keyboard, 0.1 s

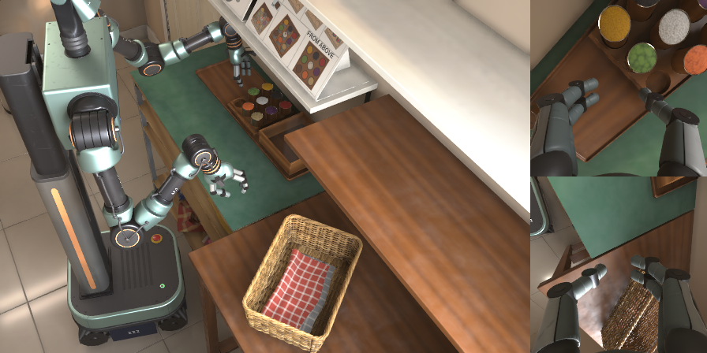R -58 1311 1073, 40 90 16, 88 -43 20, 33, tips 0 -26 145, 12 25 147, -12 25 146. L -46 1393 1706, 21 98 -5, -25 0 -97, 56, tips 0 37 145, 12 -36 147, -12 -36 146. Base. Camera 1484, 2 76 65, 100 -3 0

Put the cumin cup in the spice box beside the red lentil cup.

L> a1 w14
